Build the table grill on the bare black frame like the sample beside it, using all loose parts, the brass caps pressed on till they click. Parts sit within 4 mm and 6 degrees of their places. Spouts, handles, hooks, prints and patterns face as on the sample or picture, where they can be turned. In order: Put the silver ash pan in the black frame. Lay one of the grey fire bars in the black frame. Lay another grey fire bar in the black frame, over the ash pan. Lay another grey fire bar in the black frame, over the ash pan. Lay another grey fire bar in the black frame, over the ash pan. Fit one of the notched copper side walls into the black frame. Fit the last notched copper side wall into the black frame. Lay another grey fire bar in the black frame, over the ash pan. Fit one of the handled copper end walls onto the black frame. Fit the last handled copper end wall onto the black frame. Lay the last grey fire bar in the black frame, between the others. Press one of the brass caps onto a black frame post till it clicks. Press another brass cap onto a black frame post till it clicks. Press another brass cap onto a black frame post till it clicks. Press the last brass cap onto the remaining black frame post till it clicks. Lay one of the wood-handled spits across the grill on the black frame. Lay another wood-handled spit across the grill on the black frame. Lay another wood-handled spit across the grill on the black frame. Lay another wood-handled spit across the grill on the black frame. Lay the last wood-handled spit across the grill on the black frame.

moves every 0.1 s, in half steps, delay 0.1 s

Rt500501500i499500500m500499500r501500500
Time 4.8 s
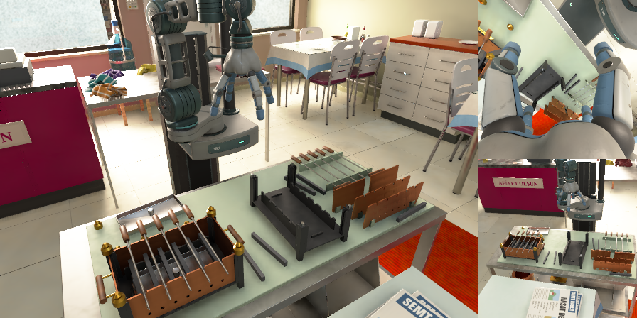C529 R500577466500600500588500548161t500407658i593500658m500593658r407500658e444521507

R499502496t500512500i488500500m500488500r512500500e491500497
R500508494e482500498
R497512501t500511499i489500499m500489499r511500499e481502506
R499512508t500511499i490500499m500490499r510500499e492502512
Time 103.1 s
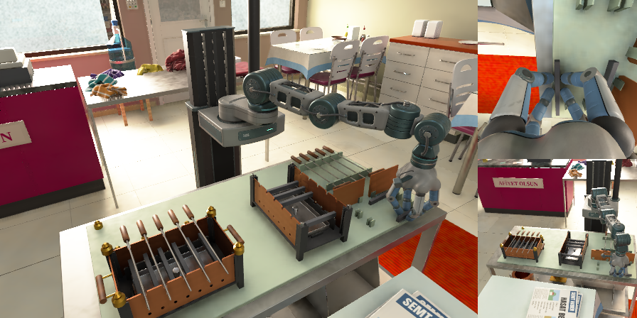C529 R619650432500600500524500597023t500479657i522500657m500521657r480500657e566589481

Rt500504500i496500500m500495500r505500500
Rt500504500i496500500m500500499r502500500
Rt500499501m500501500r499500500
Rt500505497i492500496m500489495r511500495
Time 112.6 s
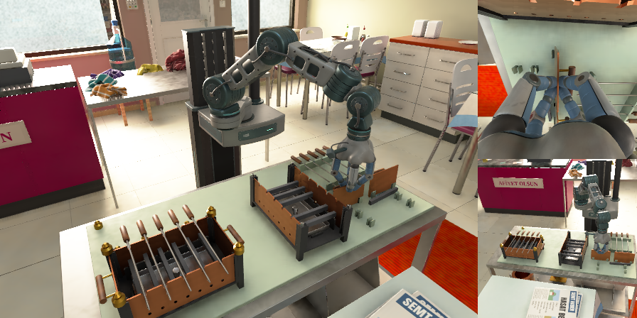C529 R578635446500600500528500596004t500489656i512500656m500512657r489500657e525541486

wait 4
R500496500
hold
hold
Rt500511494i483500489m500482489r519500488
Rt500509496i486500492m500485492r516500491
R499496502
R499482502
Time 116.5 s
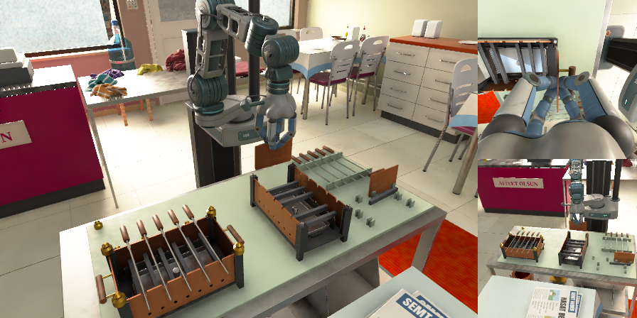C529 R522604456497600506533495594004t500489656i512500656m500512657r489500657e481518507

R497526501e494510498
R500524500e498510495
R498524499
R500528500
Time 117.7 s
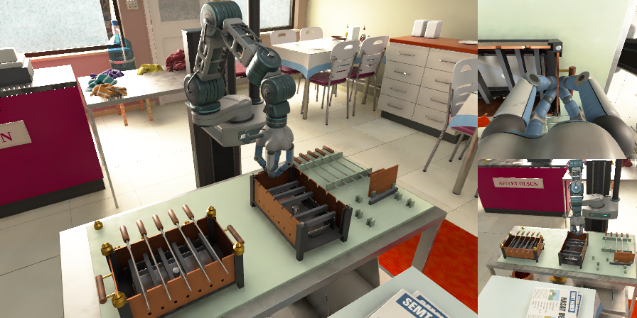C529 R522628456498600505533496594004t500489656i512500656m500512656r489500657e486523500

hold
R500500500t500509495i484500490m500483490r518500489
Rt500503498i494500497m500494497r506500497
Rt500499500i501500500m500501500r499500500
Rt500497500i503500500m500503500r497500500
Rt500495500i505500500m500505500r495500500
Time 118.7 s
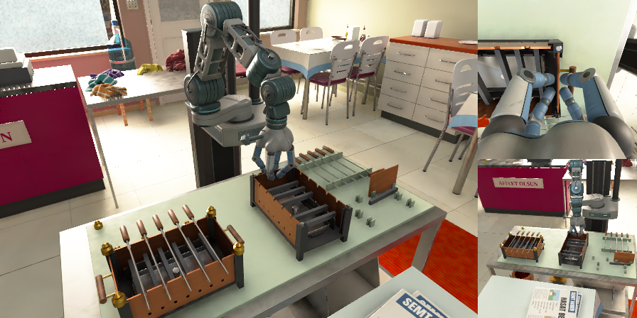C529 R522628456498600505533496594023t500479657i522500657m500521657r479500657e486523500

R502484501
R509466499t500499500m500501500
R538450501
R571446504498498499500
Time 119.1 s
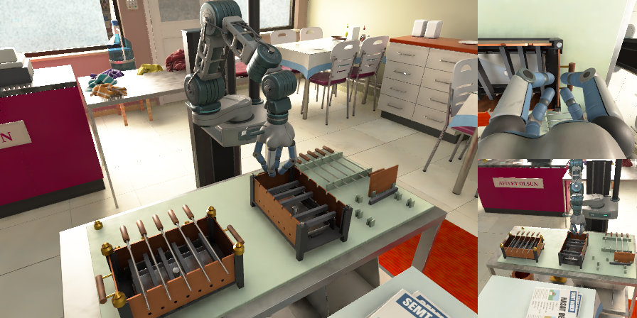C529 R525622456498600505533496594025t500478657i522500658m500522657r479500657e486522501

R601464508r499500500
R617488511498498499500
R626500510
R627500513499498497500
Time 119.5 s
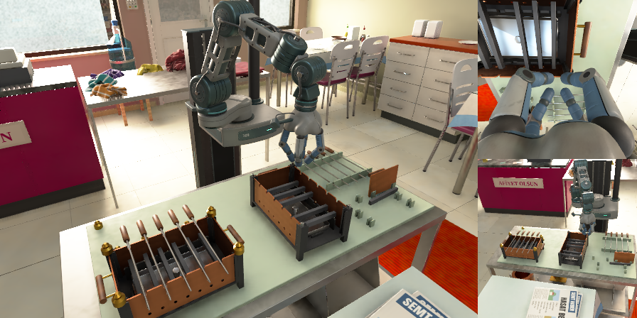C529 R549617458498600503531497595025t500478657i522500658m500522657r478500657e499524499

R625500512
R623502513498498499500
R625502512496498499500e589534489
R627500513e590538491
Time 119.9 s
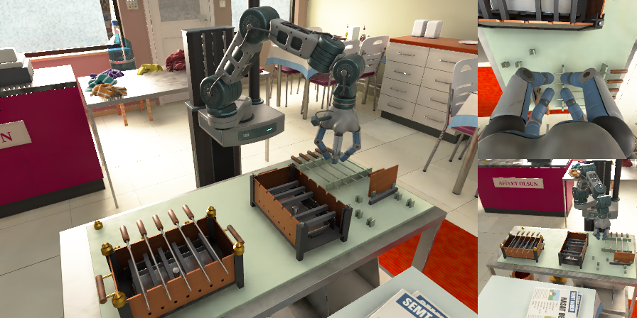C529 R576617460498600502530499595025t500478657i522500658m500522657r478500657e518530495

R625500512497498497500
R623500511
R614504512
R600508510498498499500
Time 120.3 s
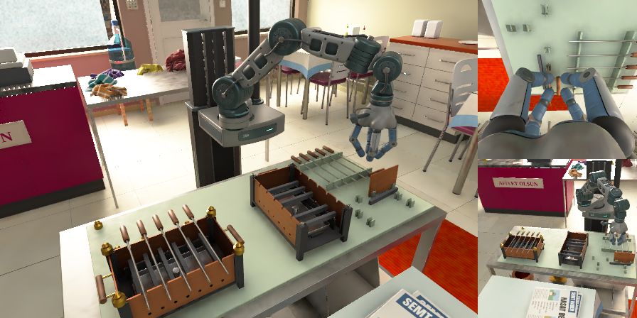C529 R602617463499600501529499596025t500478657i522500658m500522657r478500657e539538494

R568520507
R533528503
R509522499499500497500
R501510498
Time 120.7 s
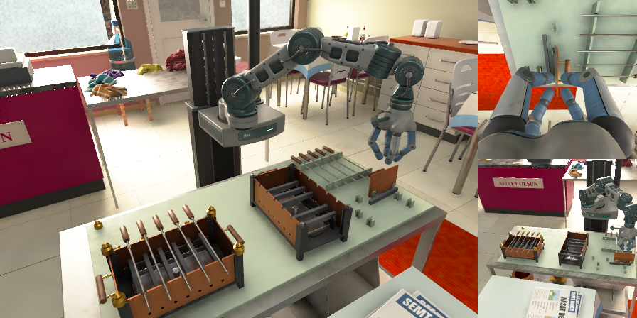C529 R612622464499600500528500596025t500478657i522500658m500522657r478500657e548543494

hold
hold
hold
R500500500
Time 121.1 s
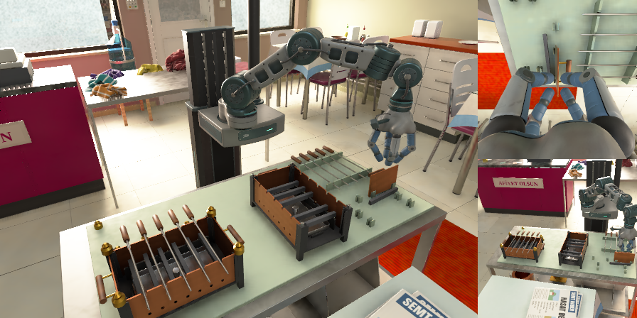C529 R612623464500600500528500596025t500478657i522500658m500522657r478500657e548543494

R500502500
R499512502
R499526502
R499544502
R499552502
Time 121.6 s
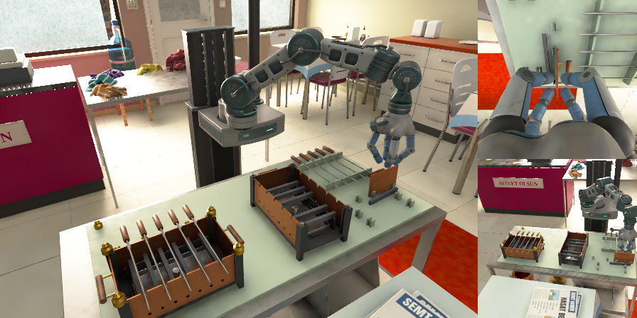C529 R612627464500600500528500596025t500478657i522500658m500522657r478500657e548545494

R500544500
R500530500
R500514500
hold
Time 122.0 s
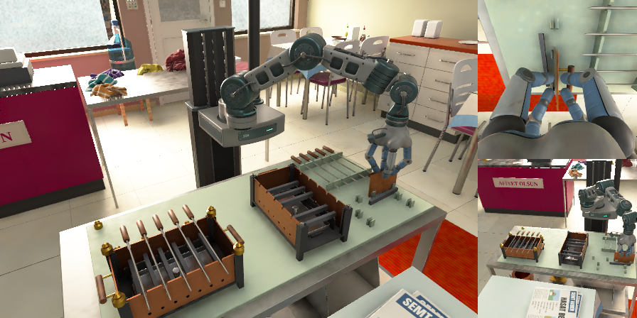C529 R612635464500600500528500596025t500478657i522500658m500522657r478500657e550547493

hold
Rt500505500i495500500m500496500r505500500
hold
Rt500505500i495500500r505500500
Rt500505500i495500500m500496500r505500500
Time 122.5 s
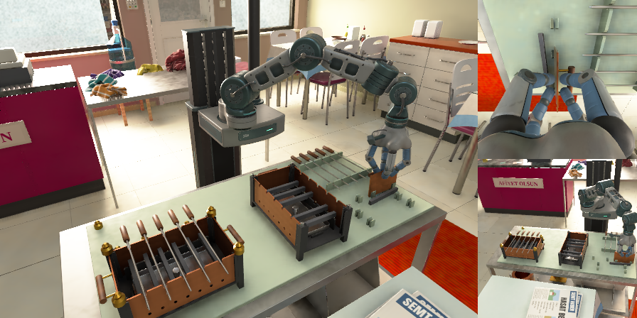C529 R612635464500600500528500596018t500482657i518500658m500519657r482500657e550547493

Rt500505500i495500500m500496500r505500500
Rt500505500i495500500m500496500r505500500
Rt500500499i494500500m500496501r505500500
Rt500499499i499500499m500496500r500500499
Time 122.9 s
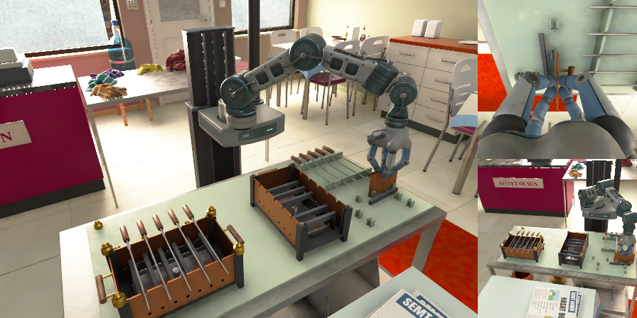C529 R612635464500600500528500596010t500487658i514500658m500515657r486500658e549547493

Rt500501499i497500499m500499500r502500499
Rt500508497i489500494m500492495r510500495
Rt500514494i480500489m500484490r519500490
Rt500517491i474500484m500478486r525500485
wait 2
R499480502t500514492
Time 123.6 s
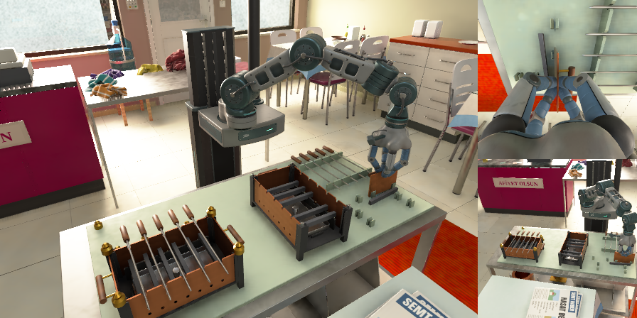C529 R612635464500600500528500596004t500489657i511500658m500512656r489500657e550547493

R498456499500504500500e489490502
R491420490498514499500
R481394481498526499500
R469392468500544500500
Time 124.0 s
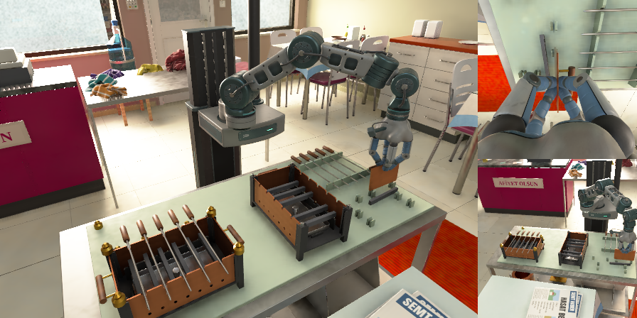C529 R610623463500600499535501594004t500489657i511500658m500512656r489500657e546542494

R458408458500562500500
R450432449499572497500
R448452448499574497500
R448470450501572498500
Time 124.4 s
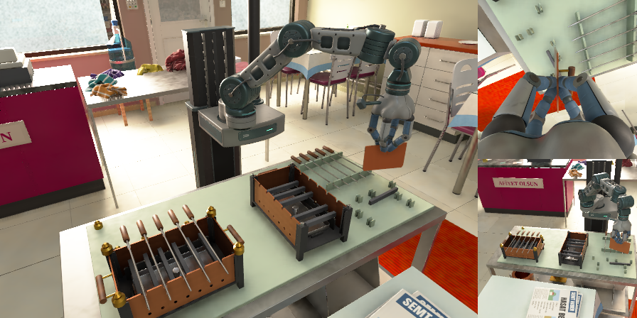C529 R600605452501600498578500563004t500489657i511500658m500512656r489500657e538535492

R450480449501572498500
R450488451498574499500e474500484
R450492451498574499500e472502484
R450498451499572497500
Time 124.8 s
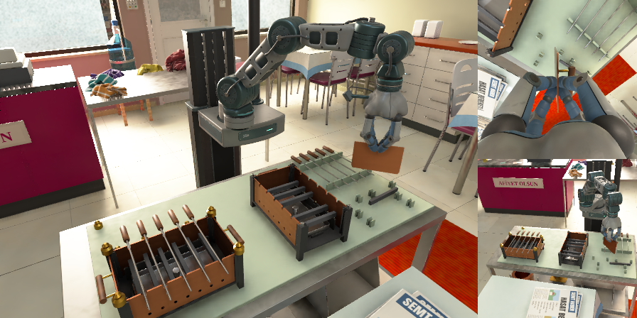C529 R590602443501600497598500520004t500489657i511500658m500512656r489500657e532535488

R450498449499574496500
R450498449499574496500
R448498450499572496500
R448500450499572496500
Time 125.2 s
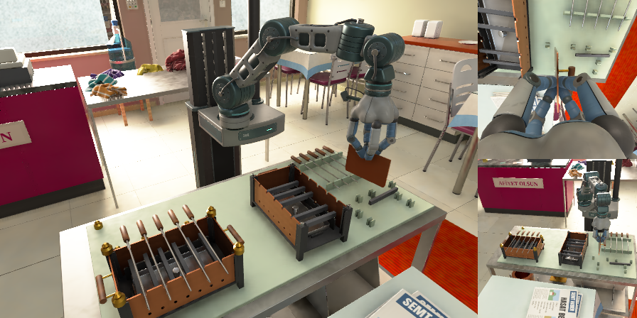C529 R580602432502600496594497466004t500489657i511500658m500512656r489500657e525534484

R450498449499574496500
R450498449499574496500
R450498451499572496500
R450498451500572494500
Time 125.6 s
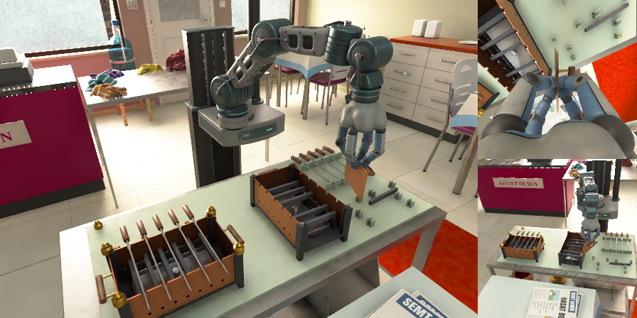C529 R569602421503600494562494422004t500489657i511500658m500512656r489500657e521535480

R450498451500574494500
R450498449500574494500e480516474
R452498449500572494500i475499483r522499486e480518474
R453498454500568494500e481514474
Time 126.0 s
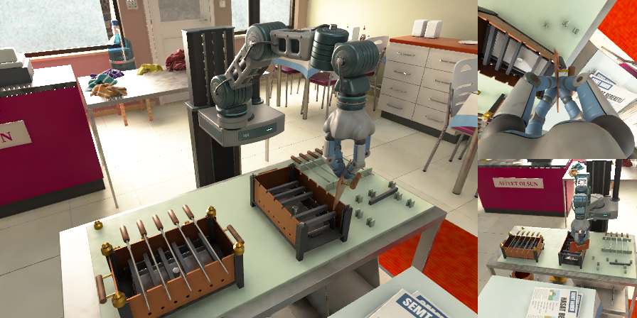C529 R558602410504600493512493401004t500489657i511500658m500512656r489500657e516538474

R456498457499562496500
R466502469501548496500
R479506480501532498500
R491506490498514499500
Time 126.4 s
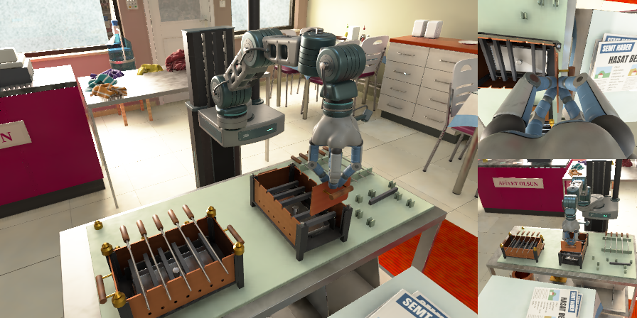C529 R550602402504600493471494404004t500489657i511500658m500512656r489500657e514540470

R499504497498504499500
hold
hold
hold
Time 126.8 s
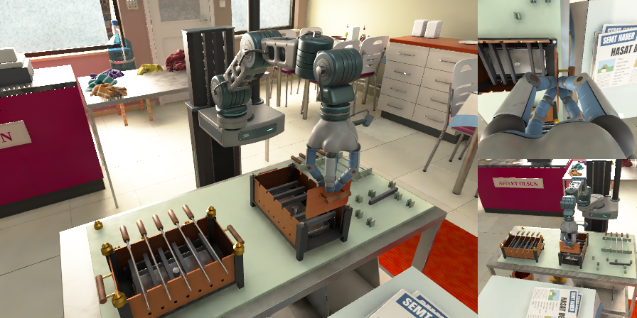C529 R549604401504600492467494406004t500489657i511500658m500512656r489500657e513540470

Ri475499483r522499486
R500500500i475499483r522499486
R500510500502502501500i475499483r522499486
R502520501i475499483r522499486
R502524501i475499483r522499486
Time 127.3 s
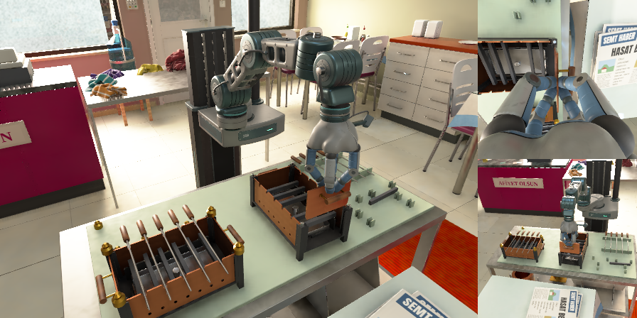C529 R549605401503600493467494406004t500489657i511500658m500512656r489500657e514541470

R500524500i475499483r522499486
R500526500i475499483r522499486
R500528500i475499483r522499486
R499544502i475499483r522499486
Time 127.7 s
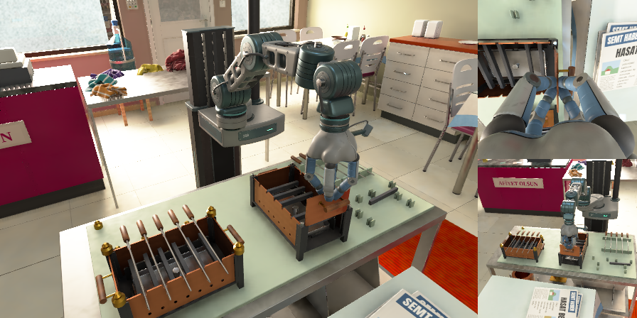C529 R549611401503600493467494406004t500489657i511500658m500512656r489500657e514542469

R500558500i475499483m501479486r522498486
R500564500i475498483m501479486r522498486
R500556500i475498483r522498486
R499540502i475498483r522498486
